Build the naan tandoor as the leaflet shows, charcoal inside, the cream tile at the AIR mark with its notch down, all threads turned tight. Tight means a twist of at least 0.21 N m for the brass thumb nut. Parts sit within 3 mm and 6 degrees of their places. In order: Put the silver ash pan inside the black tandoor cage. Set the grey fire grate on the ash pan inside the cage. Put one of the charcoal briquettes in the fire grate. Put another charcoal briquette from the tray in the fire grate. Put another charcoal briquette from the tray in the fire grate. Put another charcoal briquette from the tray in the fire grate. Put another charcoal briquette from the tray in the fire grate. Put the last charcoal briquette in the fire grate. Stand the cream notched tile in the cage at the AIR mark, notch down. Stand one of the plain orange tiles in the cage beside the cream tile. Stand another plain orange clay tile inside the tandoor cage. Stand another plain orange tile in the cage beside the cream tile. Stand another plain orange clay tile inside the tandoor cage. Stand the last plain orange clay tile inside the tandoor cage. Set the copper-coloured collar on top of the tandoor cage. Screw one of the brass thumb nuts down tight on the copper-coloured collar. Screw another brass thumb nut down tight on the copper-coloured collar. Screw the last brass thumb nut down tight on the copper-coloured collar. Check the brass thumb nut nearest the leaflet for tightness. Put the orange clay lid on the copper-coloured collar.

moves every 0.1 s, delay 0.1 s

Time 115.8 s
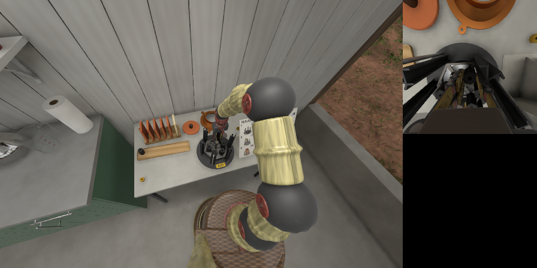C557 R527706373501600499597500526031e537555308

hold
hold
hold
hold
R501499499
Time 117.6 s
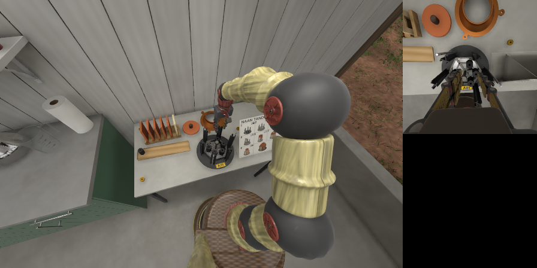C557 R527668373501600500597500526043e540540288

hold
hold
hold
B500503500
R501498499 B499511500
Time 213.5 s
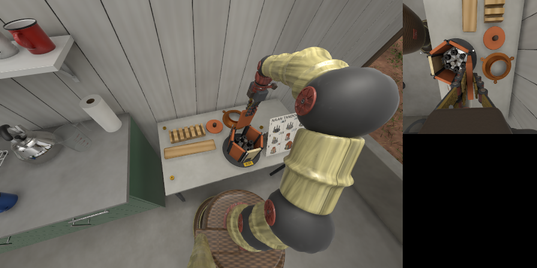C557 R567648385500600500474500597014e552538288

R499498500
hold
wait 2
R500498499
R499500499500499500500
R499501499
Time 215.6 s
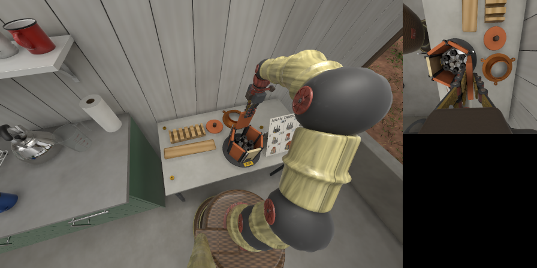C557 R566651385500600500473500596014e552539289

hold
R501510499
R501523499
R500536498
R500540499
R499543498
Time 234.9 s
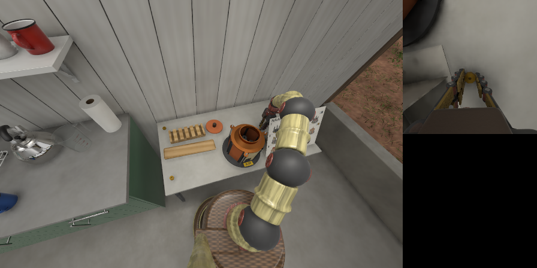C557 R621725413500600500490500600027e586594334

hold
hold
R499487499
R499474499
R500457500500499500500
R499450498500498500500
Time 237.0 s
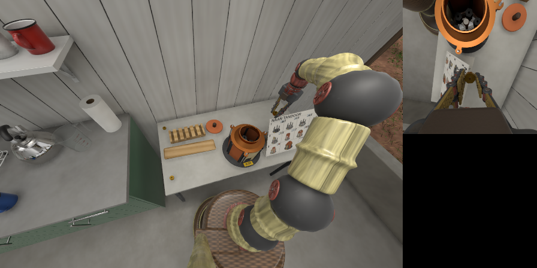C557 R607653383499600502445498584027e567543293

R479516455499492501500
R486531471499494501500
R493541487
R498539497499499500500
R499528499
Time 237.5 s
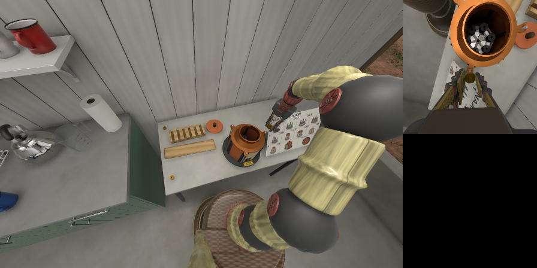C557 R601668371498600501438499579027e566543290

R499513498
hold
hold
hold
hold
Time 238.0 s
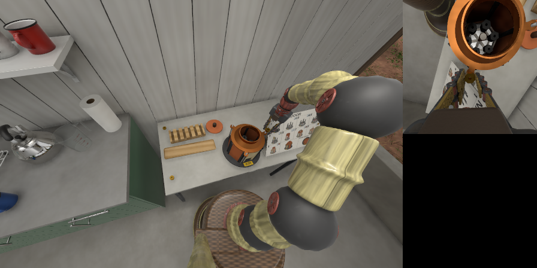C557 R601672371499600501438499579027e566544291

hold
hold
R499500500
R499502501
R499504501
R500504500
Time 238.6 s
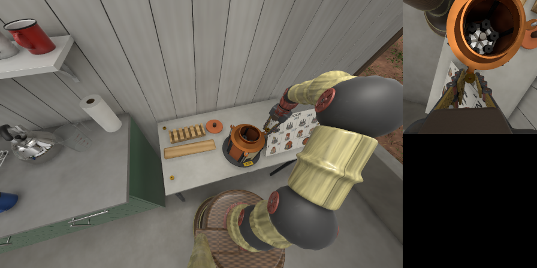C557 R601673371499600501438499579027e566544292

R500504499
R500503498
R499504499
R499506499
R499505499
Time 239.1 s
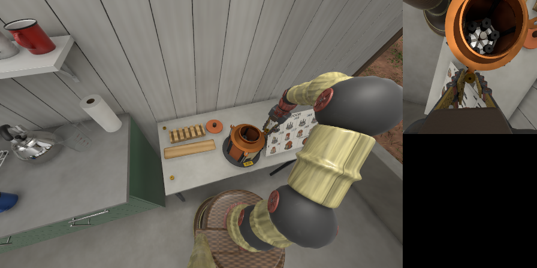C557 R601675371499600501438499579027e567545293

R500503499
hold
hold
R499501500500522500500
R499500500500544500500
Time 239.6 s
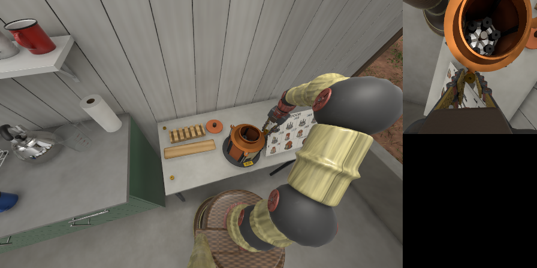C557 R601677371499600501439499579027e567546294

R499500500500556501500
R499499500500557501500
R499499500500558501500
R499499500500558501500
R499499500499558501500
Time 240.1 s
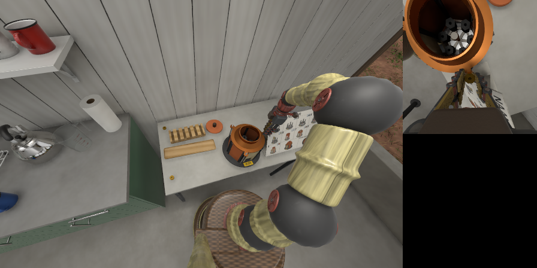C557 R601677371499600501530499595027e567545294

R499499500499558501500
R499499500500558501500
R499499500500558501500
R499499500500558502500
R499499500500558502500
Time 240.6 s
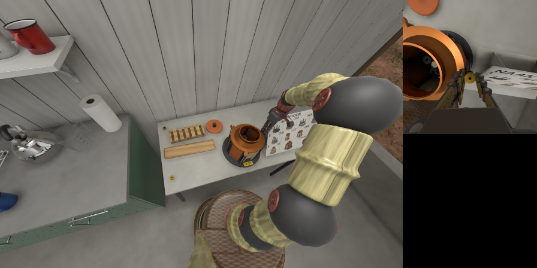C557 R601677372500600501596500527027e567546294

R499499500500558502500
R499499500500558501500
R499499500500558501500
R499499500500558501500
R499499500500558501500
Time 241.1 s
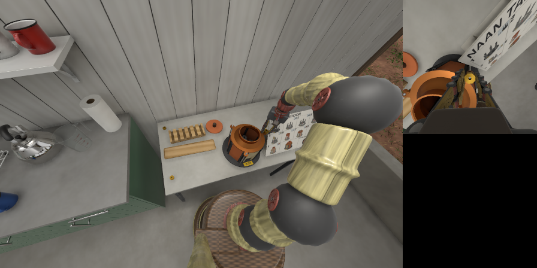C557 R602677372500600500576501434027e567546295

R499499500501558501500
R499499500501558501500
R499499500501558501500
R499499500500558501500
R499499500500558501500
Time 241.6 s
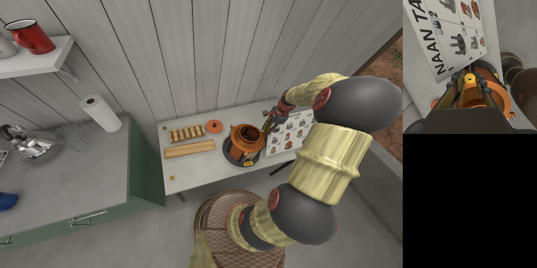C557 R602677372499600500486500401027e567546295

R499499500500559501500
R499499500500559501500
R499499500500558500500
R499498500500558500500
R499498500500558501500
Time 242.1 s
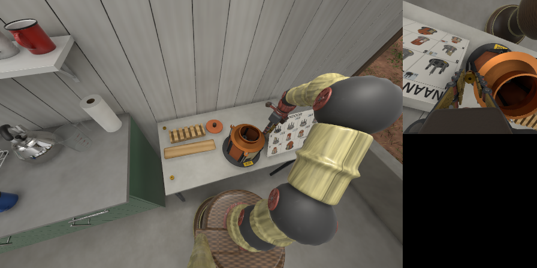C557 R602677371499600500409499458027e567545294

R499498500500554501500
R499498500500536500500
hold
hold
hold
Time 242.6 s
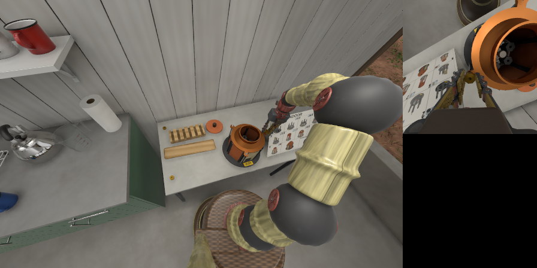C557 R601677371499600501402499518027e567545294

R500498500501499500510
R500498500501494500509
R500498501501476500500
R500498502500457500500
R499498501500446500500
R499499499501443499500
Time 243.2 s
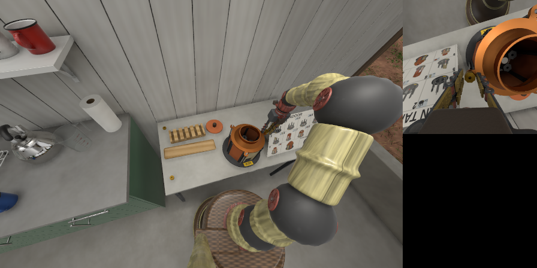C557 R602677372499600500402499478036e567546294

R499499498501443499500
R499498498501443499500
R499498499501444500500
R499498499501444500500
R500499499500444500500
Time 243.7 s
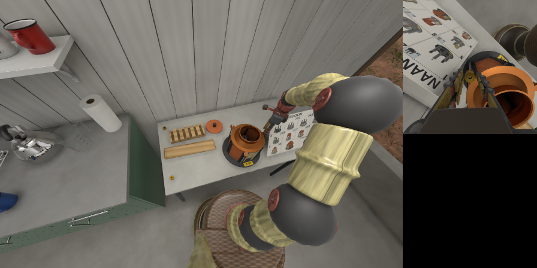C557 R601677371499600501464501407036e567545294

R500498499500443499500
R499498499501443499500
R499498499501443499500
R499499499501444499500
R499499499500444499500
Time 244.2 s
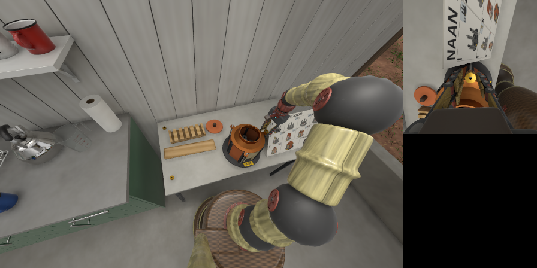C557 R601677371499600501558501419036e567545294

R499498499500444500500
R499498499500443500500
R500498499501443500500
R500499498501443499500
R500498499501444499500
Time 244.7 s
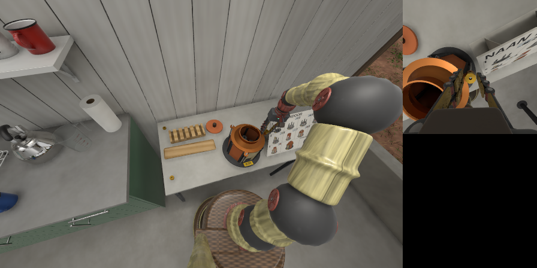C557 R601677371498600501600502503036e567546294

R499498499501444499500
R499498499501444499500
R499499498501443499500
R500499499500443499500
R500498499500443499500
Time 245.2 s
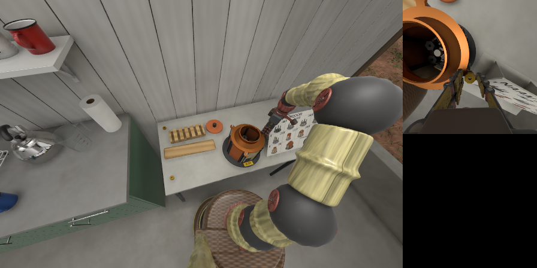C557 R601677371499600501553499585036e567546294

R500498499501444500500
R499498499501444500500
R500498499501444499500
R499498499501447499483
R499499499500467500500
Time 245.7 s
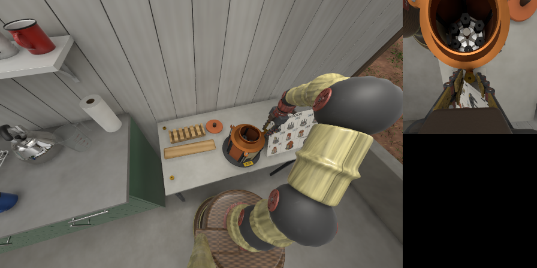C557 R602677371499600501460499591036e567545293

R499499499500492500500
R500498499500522500500
R500498499500543500500
R499498499500554500500
R499499499499556501500
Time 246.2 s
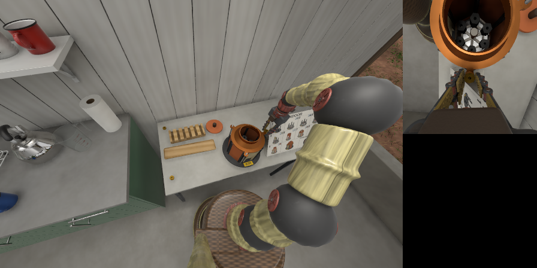C557 R602677371499600501478499597028e567545293

R499499499499557501500
R499499499499557501500
R498499499500557500500
R498499499500556501500
R498499499499556501500
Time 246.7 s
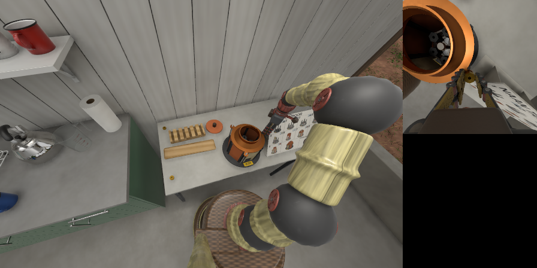C557 R601677371499600501569500573027e567545294

R498499499499557501500
R498499499500557501500
R498499500500557501500
R498499500500557501500
R498499500500557502500
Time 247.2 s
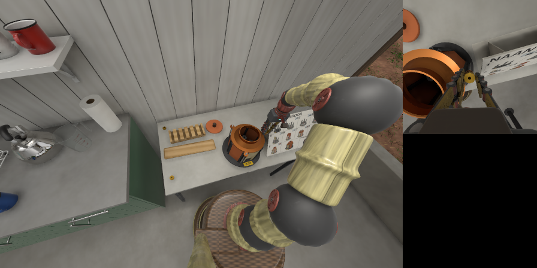C557 R602677371500600501599500483027e567546294

R498499500500556502500
R498498500500556501500
R498498501500557501500
R498498501500557501500
R498498501500557501500
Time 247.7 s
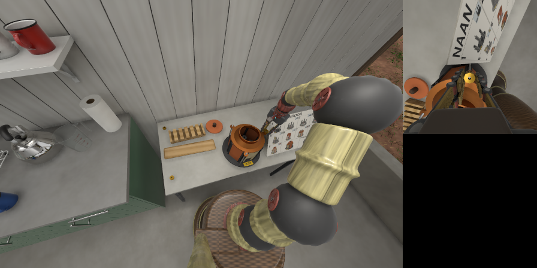C557 R601677371499600500541501409027e567546295

R498498501500557501500
R498498501500557500500
R499498501500557500500
R499498501500556501500
R499498501500556501500
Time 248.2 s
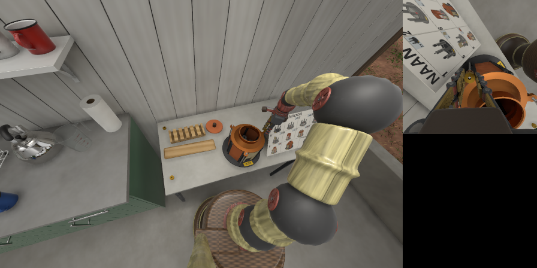C557 R601677371499600500446500416027e567546294

R499498501500557501500
R499498501500557501500
R500498501500557501500
R500498500500553501500
R500498500500535501500
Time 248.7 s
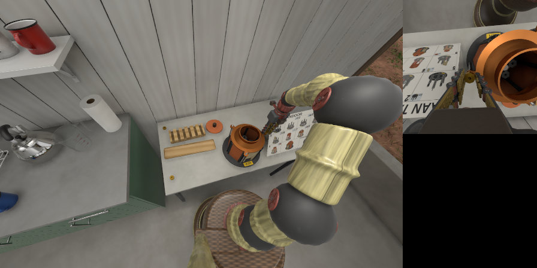C557 R601677371499600501400499497027e567545294

hold
hold
hold
R500498500500498500510
R500498500500493500509
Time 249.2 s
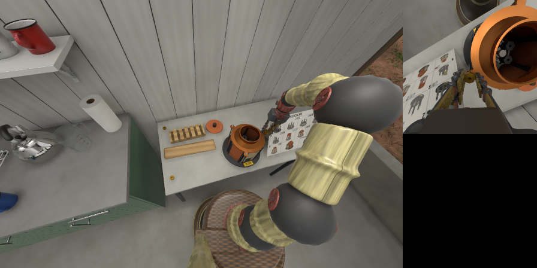C557 R601677371499600500402499518027e567545294

R500498500501476500500
R500498500501457500500
R500498500501445500500
R499499499501443500500
R499499499501443500500
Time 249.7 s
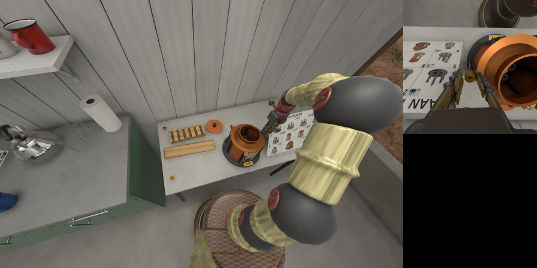C557 R602677371499600501413499451036e567546294

R499498499501443499500
R499498499501444499500
R499498499500444499500
R499499499500444499500
R499499499500443499500
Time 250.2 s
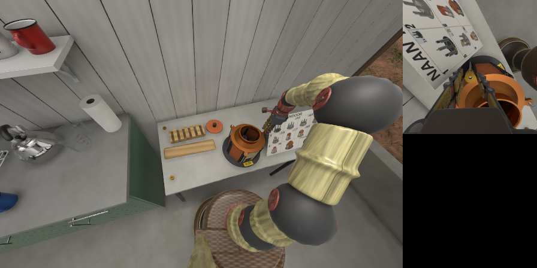C557 R601677372499600501492501400036e567546294

R499499499501443500500
R500498499501443500500
R500498499501444500500
R499498499501444499500
R499498499501444499500
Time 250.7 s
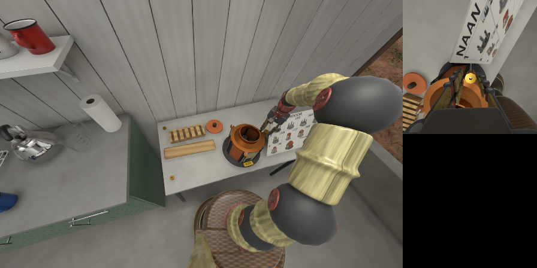C557 R601677372498600501579502438036e567546294

R499498498500443499500
R499499498500443499500
R499499499501443499500
R500499499501444499500
R500498499501444499500
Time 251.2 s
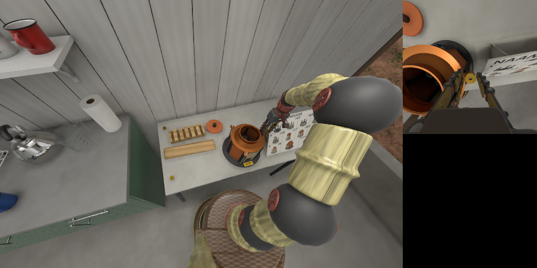C557 R601677371499600501595501531036e567546294

R500498499500444499500
R499498499500443500500
R499498499500443500500
R500498499501443499500
R500498499501444499500
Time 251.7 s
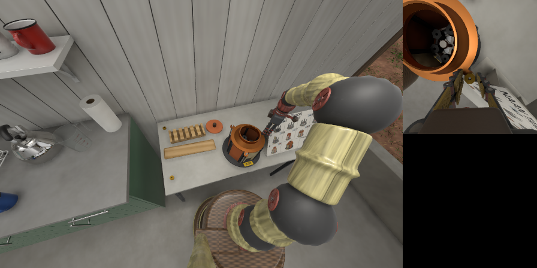C557 R601677371499600501526500596036e567546294

R500498498501444499500
R499499499501444500500
R500499499501447500482
R500499499500467500500
R500498499500492500500
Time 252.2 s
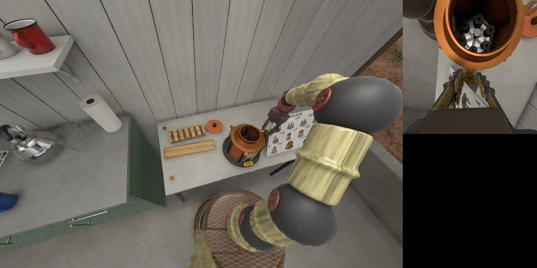C557 R602678371499600501444499583036e567546294

R499498499500522500500
R499498499500543500500
R499498499500554500500
R498498499500556500500
R498498499499557501500
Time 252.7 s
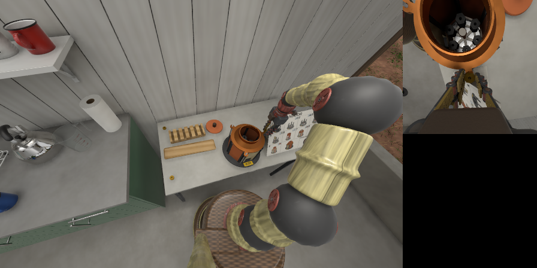C557 R601678371499600501507499600027e567546294

R498498499499557501500
R498498499499557501500
R498498499500556501500
R498498500500556501500
R497498500499557501500
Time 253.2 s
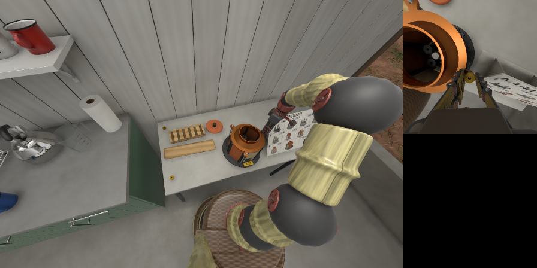C557 R601678371499600501587500550027e567546294

R497498500499557501500
R497498500500557502500
R498498500500556502500
R498498501500556502500
R498498501500557501500
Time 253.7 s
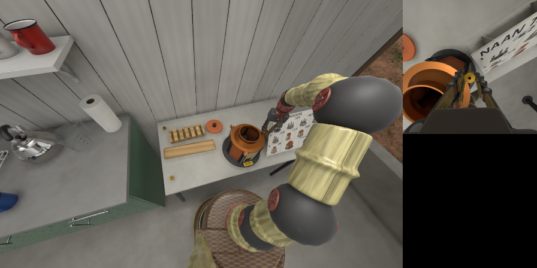C557 R601678371499600500590501456027e567546294

R498498501500557501500
R498498501501557501500
R498498501500557501500
R499498501500557501500
R499498501501556501500
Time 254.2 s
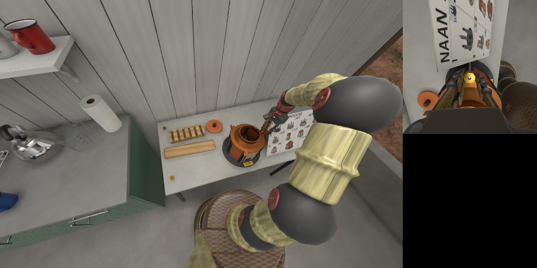C557 R601678371499600500512500401027e567546295

R499498501501556500500
R499498501500557500500
R499498501500557501500
R499498501500557501500
R500498500500556501500
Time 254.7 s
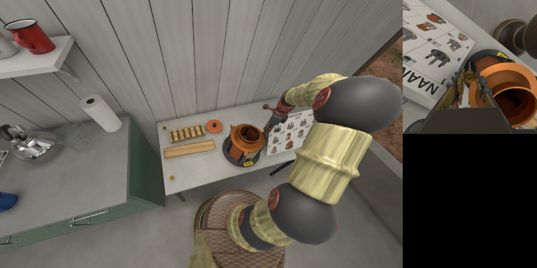C557 R601678371499600501424499435027e567546295

R500498500500556500500
R500498500500557500500
R500498500500553501500
R500498500500535501500
hold
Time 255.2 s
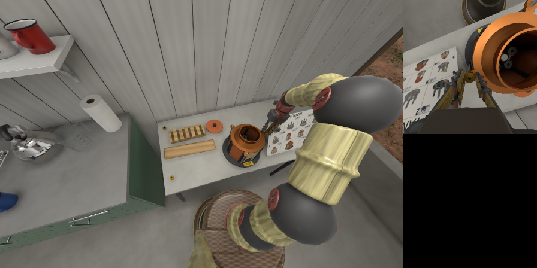C557 R602678371499600501401499516027e568546294

R499498499500503500500
hold
hold
hold
R500498499500498500510
R500498499500493500509
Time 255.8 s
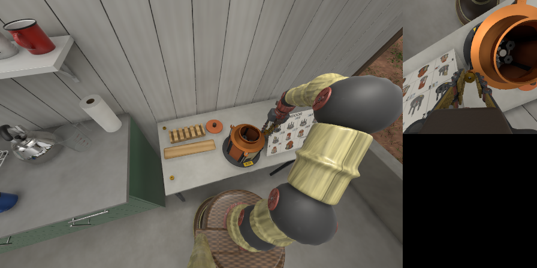C557 R601678371499600501402499518027e567546294

R500498499500475500500
R499498499501457500500
R499498500501446500500
R499499499501444499500
R500499499500443499500
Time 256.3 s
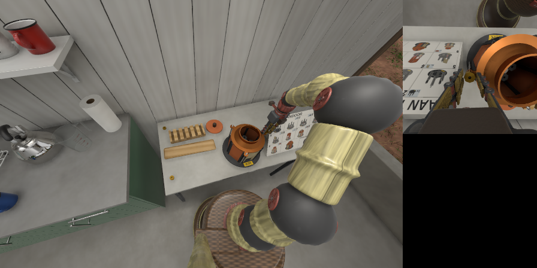C557 R601678372499600501413500451036e567546294

R499499499500443499500
R499498499500443499500
R499499499501443500500
R499498499501444500500
R500498499501444500500
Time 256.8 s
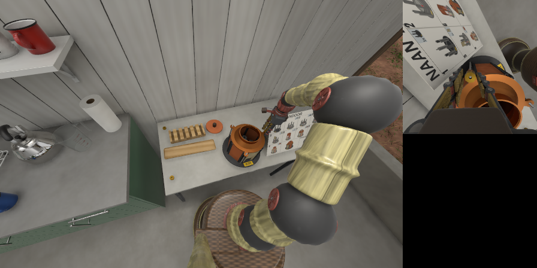C557 R601678372499600501493501400036e568546294

R499498499501444499500
R499499499501443499500
R499499499500443499500
R499498499500443499500
R499498499501444499500
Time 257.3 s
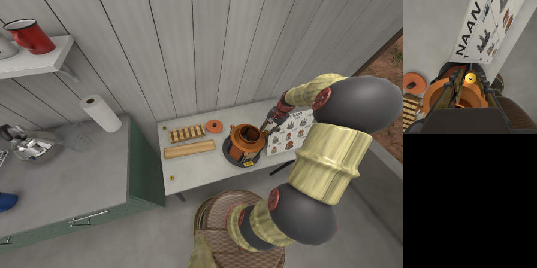C557 R601678372499600501579501439036e567546294

R500498498501444500500
R500499498500444500500
R500498499500443499500
R499499499501443499500
R499498499501443499500
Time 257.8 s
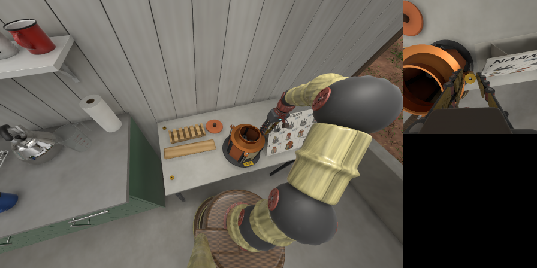C557 R601678371499600501595501532036e567546294

R499498498501444499500
R500498499501444499500
R500499499501444500500
R500499499500443500500
R499498499500443499500
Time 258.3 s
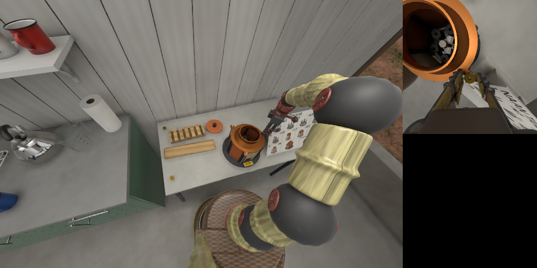C557 R601678371498600501526500596036e568546294

R499498499501443499500
R499498499501444499500
R500498499501448500483
R500498499501467500500
R500499499500492500500
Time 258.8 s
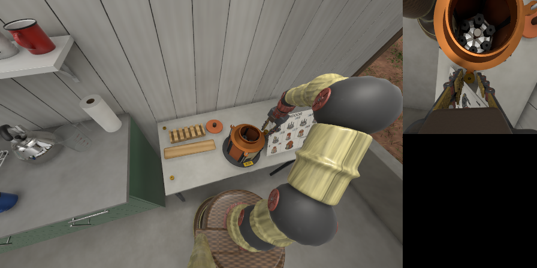C557 R601678371499600501443498582036e567546294

R499499499500522500500
R499498499500543500500
R499498499500554500500
R499498499499556501500
R499498499499556501500
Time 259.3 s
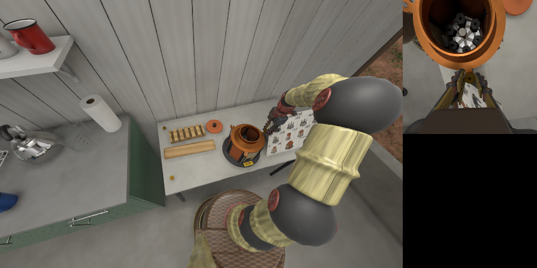C557 R601678371499600501507499600027e567546294

R499498499499557501500
R498498499500557500500
R498498499500557501500
R498498499499556501500
R498498499499556501500
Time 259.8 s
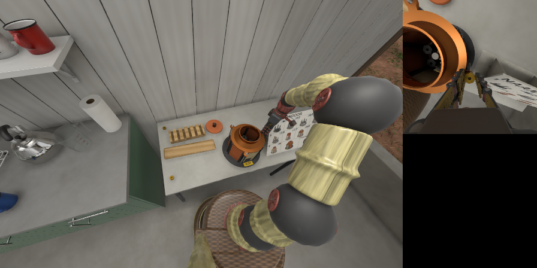C557 R601678371499600501587500550027e567546294

R498498499499557501500
R498498499500557501500
R497498500500557502500
R497498500500556502500
R497498500500556502500
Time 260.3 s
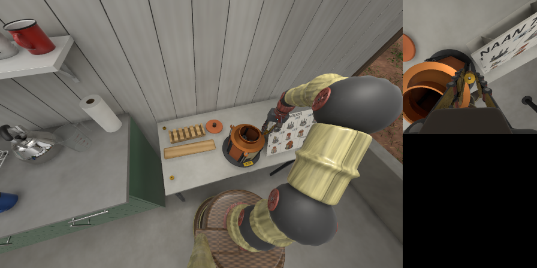C557 R601678371500600501590501456027e567546294

R497498500500557501500
R497498500500557501500
R497498501500557501500
R498498501500557501500
R498498501500557501500
